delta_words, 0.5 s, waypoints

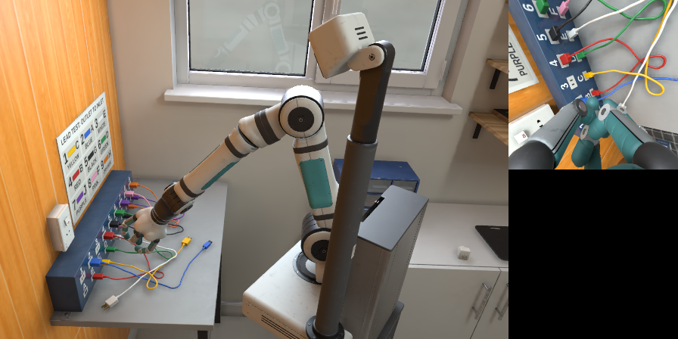R -319 793 973, -59 78 23, 8 33 -94, 22, tips 0 24 108, -23 9 81, 14 20 147, 4 -8 128, -23 -8 147. Base. Camera 944, 3 48 88, 100 -5 0

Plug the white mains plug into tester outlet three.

R right 8 up 3 near 22 tipnear 23 cw 34 tipleft 4 open 7t500505492i503498512m500500500r504496494l500500501 B500500500
